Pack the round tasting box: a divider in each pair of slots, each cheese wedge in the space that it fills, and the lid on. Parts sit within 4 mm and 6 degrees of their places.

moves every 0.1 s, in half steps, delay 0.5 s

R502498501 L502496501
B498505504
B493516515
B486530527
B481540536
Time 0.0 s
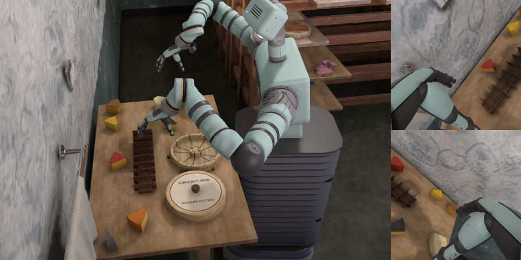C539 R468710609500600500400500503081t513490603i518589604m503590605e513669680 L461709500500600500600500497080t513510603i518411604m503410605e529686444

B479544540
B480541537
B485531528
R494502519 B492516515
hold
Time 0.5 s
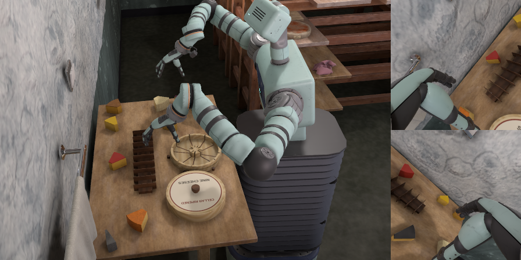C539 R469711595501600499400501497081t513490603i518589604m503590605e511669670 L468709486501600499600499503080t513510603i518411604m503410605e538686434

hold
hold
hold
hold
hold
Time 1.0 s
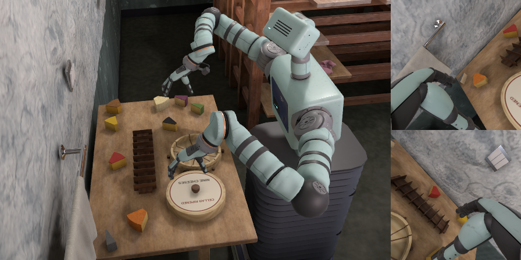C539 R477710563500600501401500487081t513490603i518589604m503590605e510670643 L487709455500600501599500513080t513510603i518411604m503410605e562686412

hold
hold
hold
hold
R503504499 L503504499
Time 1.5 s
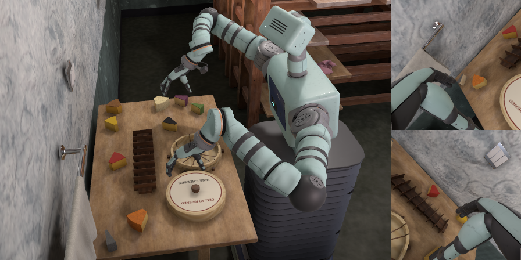C539 R476710565500600500401500487081t513490603i518589604m503590605e509669643 L486709457500600500599500513080t513510603i518411604m503410605e563686412

R501522498e496510499 L503522499e503500499
R500538500501500498500e494520500 L500538500501500498500e503506499
R499542502e491532501 L499542502e499520497
R499532502e491534501 L499530502e499524497
R506512502499500502500e495522502 L504512501499500502500e503518499
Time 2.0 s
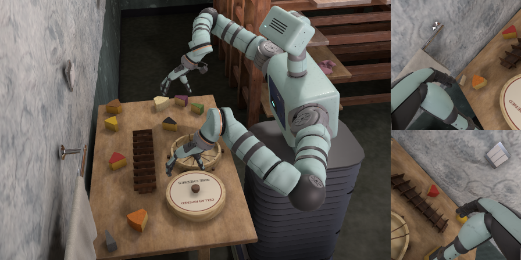C539 R475711565500600500401500487081t513490603i518589604m503590605e509670643 L486709457500600500599500513080t513510603i518411604m503410605e562686412

Re499508502 L508496501
R508490501
hold
hold
L499500502
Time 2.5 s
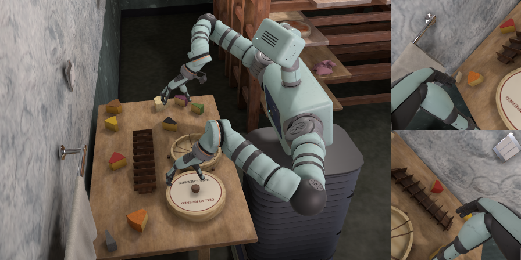C539 R475721565501600500401501487081t513490603i518589604m503590605e508676643 L485719457501600500599499513080t513510603i518411604m503410605e563689411

R499500502
Li499500500m500510501
Li497500500m500537490
Li496500500m501550470
Li496500500m502538462
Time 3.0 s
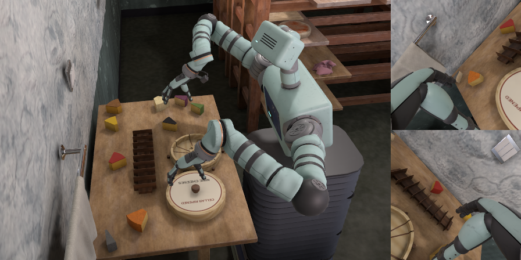C539 R476720565500600500401500487081t513490603i518589604m503590605e508676643 L486718457500600500599500513080t513510603i518411604m503410605e564689411

Lm502518470
hold
Lm500502494
Lm500501495
R502498512 L498496506499504502500t500495501i500505501
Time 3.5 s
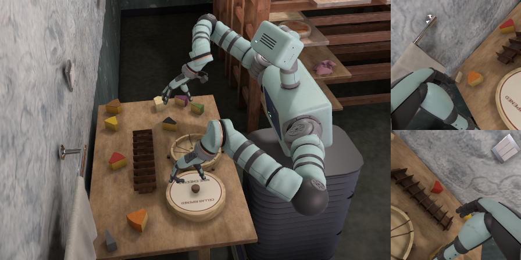C539 R476720565500600500401500487081t513490603i518589604m503590605e508676643 L486718457500600500599500513065t513510603i515411604m504454588e564689411

R499498530500504500500 L488496515499514502500t500490501i500511501m500500498
R493498562500512500500 L471500529500532500500t500488501i500512501
R488498601500518500500 L454506546500552500500t500487500i500509499
R486498628500522500500 L440520560500564500500t500488500i500508499
R483498640500524500500 L433540566500570500500t500488500i500510500
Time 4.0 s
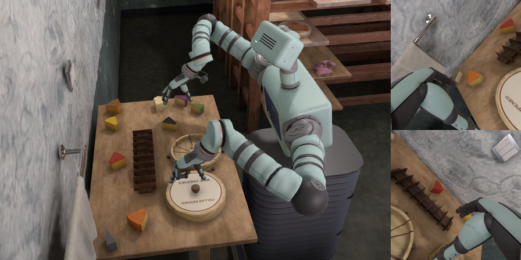C539 R476720565500600500401500487081t513490603i518589604m503590605e508676643 L486719457500600500599500513060t513510603i513413604m505464564e564689411

R483500642500526500500 L431556565499572502500t500487500i500512500
R485502636502526501500 L432562563501574503500t500489500i500512500
R488514616502520501500 L432564563501574503500t500491500i500512500
R492534581502514501500 L432566563499574502500t500491500i500506500
R495542545502508501500 L432566563499572502500t500497500i500505500
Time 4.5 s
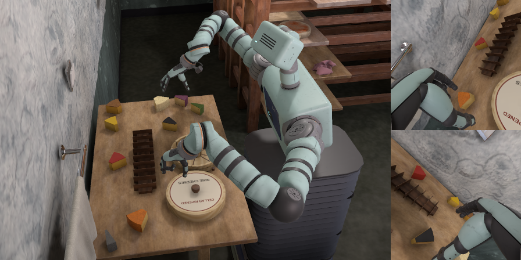C539 R472720590500600500400500502081t513490603i518589604m503590605e522678657 L474722468501600500595499469034t513493604i513429605m505464562e551698414

R499534519 L433566561499570502500t500496500
R503522503500502500500 L445566551499560502500t500498499i500504499
L466564536499540502500t500490498i501511497m500500498
L484554519499524502500t500499500i500502500m500499500
L495538507t500494499i500505499m500500499
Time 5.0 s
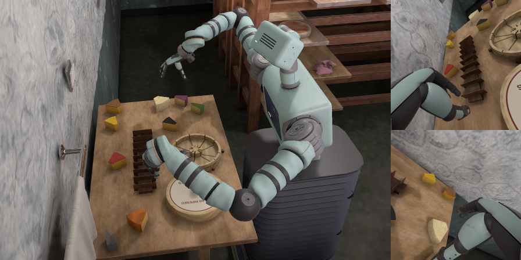C539 R469726620500600500402500520081t513490603i518589604m503590605e544681669 L454740486501600500552500415011t513478605i513444606m505464562e527717430

L502522501t500503501i499495501m500500501
L503508497
hold
hold
hold
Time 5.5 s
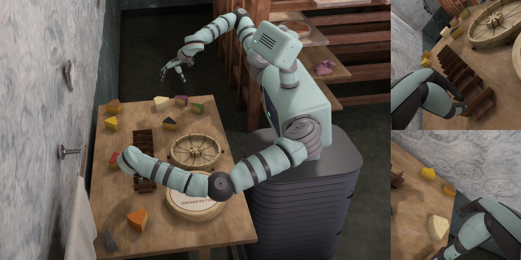C539 R469730621500600500402500521081t513490603i518589604m503590605e545681670 L443758497501600500513500401002t513472604i513451605m505463562e512724453

hold
hold
R503494497 L505494498
L506494496
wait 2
L503498499
L502506501
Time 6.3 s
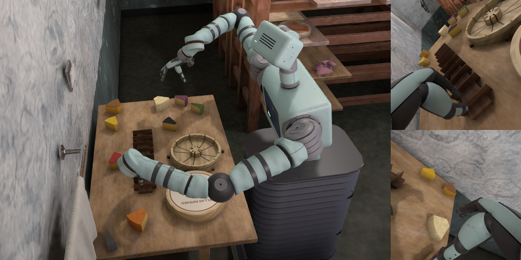C539 R469730621500600500402500521081t513490603i518589604m503590605e545681670 L443760497500600500513500401006t513474605i513448605m505463562e512725454

L502516501
L502522501
L502524501
L503514499
hold
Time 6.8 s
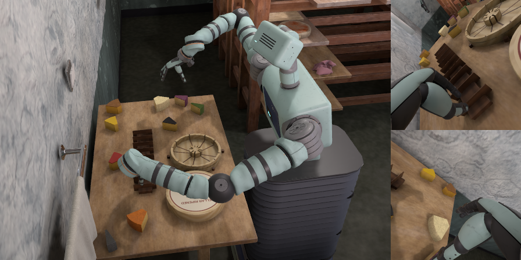C539 R469730621500600500402500521081t513490603i518589604m503590605e545681669 L443760497500600500513500401006t513474605i513448605m505463562e513725454

hold
Lt500497500i500502500
Lt500494500i501504500
hold
Lt500495500i501504500
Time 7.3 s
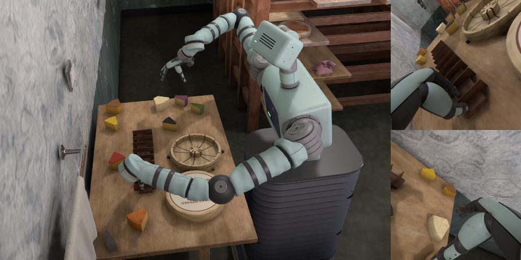C539 R469730621500600500402500521081t513490603i518589604m503590605e545681669 L443765497500600500513500401006t513474605i513448605m505463562e513728455

Lt500495500i500504500
Lt500495500i500504500
Lt500495500i500504500
Lt500498499i500502500
Lt500494498i501505498m500500499
Lt500493497i501506497m500500497
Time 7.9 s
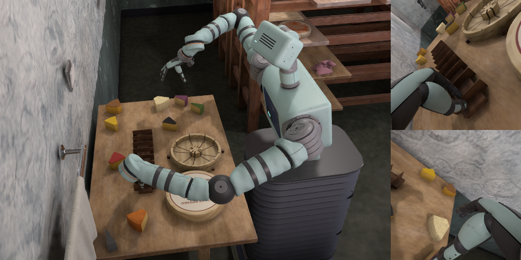C539 R469730621500600500402500521081t513490603i518589604m503590605e545681669 L443765497500600500513500401000t513469605i514452605m505463562e513728455

L504496500t500492497i501507497
L506482500502498501500m500500497
L511466504502492501500t501492498m500500497
L533452520500474500500
L559448536500454500500
L584464553500432500500i501507498m500500498
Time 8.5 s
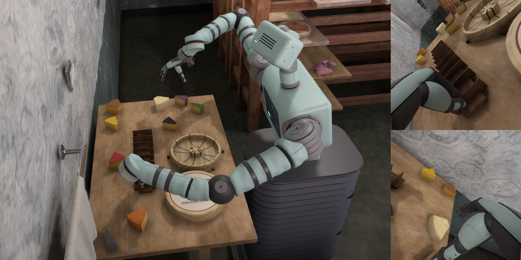C539 R469730621500600500402500521081t513490603i518589604m503590605e545681669 L443765497500600500513500401000t513466605i514455605m505463561e513728455

L605486565500418500500e544508444
L615496574502412501500e524506471
R501496498 L612498575504410501500
L608498571504412500500
L599496565504418500500
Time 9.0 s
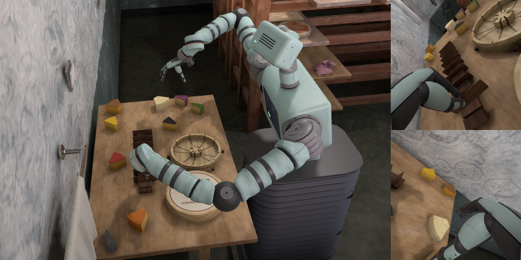C539 R469730621500600500402500521081t513490603i518589604m503590605e545681669 L450756501500600500533500406000t513465605i514454605m505463557e518728445

L573494548502438501500
L546494531500462500500
L525496514500482500500
hold
hold
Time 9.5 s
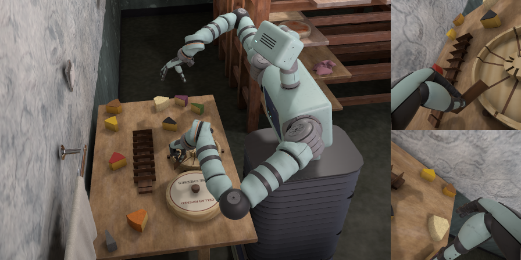C539 R469730621500600500402500521081t513490603i518589604m503590605e545681669 L479755520499600499592501460000t513465605i514454606m505463556e521726441

R503496499 L503496499501500498500
hold
hold
L500502496503502497500
L498506493506506496500
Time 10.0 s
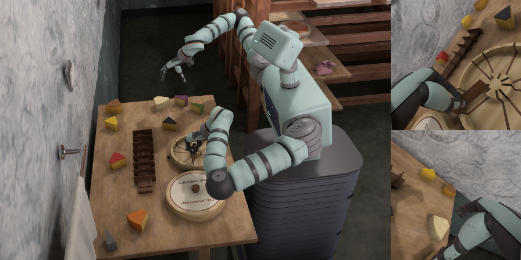C539 R469730621500600500402500521081t513490603i518589604m503590605e544681669 L490755528497600500600503492000t513465605i514454606m505463556e512720452

L498506495
L499504497
L500504500
L500506500
L501506498
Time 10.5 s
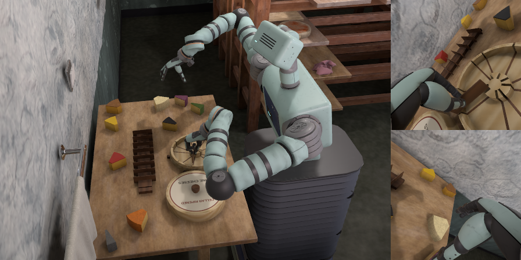C539 R469730621500600500402500521081t513490603i518589604m503590605e545681669 L490755528499600501600501491000t513465605i514454606m505463556e513721451

L503502497
L505502498501500503500
L504502500502500505500
hold
L503498499499500502500
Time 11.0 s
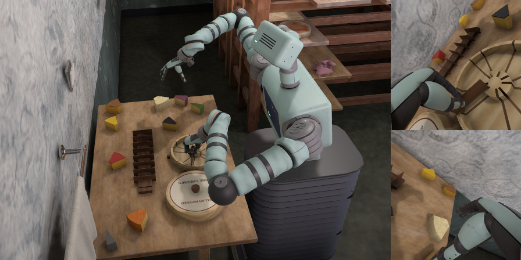C539 R469730621500600500402500521081t513490603i518589604m503590605e545681669 L489758528500600502599500489000t513465605i514454606m505463556e514724450

hold
hold
L503506497500500504500
L505514498499500508500
L505518498500500506500
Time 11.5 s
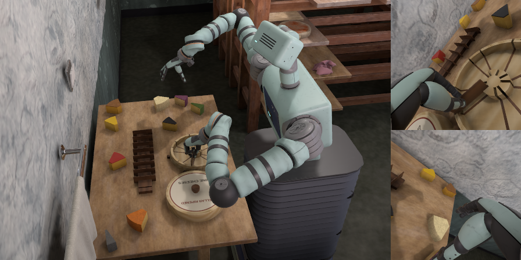C539 R469730621500600500402500521081t513490603i518589604m503590605e545681669 L490759528498600503599502489000t513465605i514454606m505463556e515725449

L503516499
L503508499
hold
hold
L503498499t501495498i501505498m500500499
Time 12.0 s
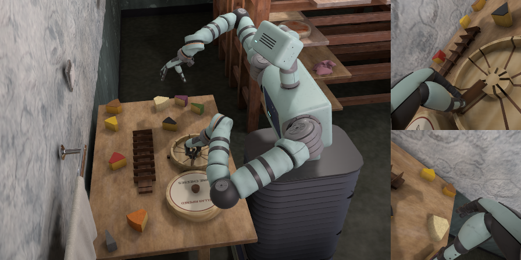C539 R469730621500600500402500521081t513490603i518589604m503590605e545681669 L490761527495600502599506489000t513465605i514454606m505463556e515727449

L503500499t500498499i500502499
Lt500501500i500499500m500500501
Lt500501500i500499500m500500501
L503496499t500502500i500498500
L501490498t500503500i500498500
L497476497500504500500t500507500i499494500m500500501
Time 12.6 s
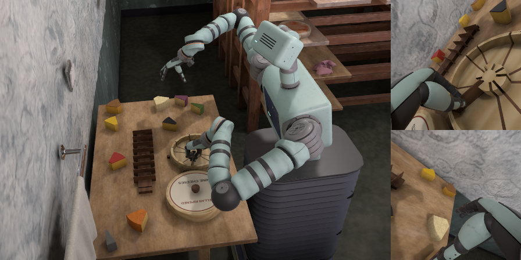C539 R469730621500600500402500521081t513490603i518589604m503590605e545681669 L490763528494600503599507489000t513466605i514454605m505463555e516730449

L490464492500510500500t500507500i499494500m500500502
L466468482499528497500i499496500
L440482472499548497500m500500502
L422490463499564497500m500500502e536508452
L407494457499576497500
L402496455498580499500m500500502
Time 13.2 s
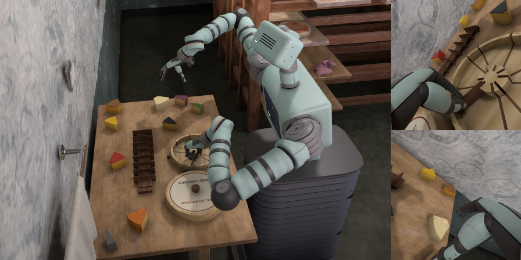C539 R469730621500600500402500521081t513490603i518589604m503590605e545681669 L489762527494600503599507488000t512470605i513451605m505463556e516728449

L400496454497578501500
L401496456497576501500m500500502
L407496459497576501500
L425498466497564501500
L447504477499548502500m500500501
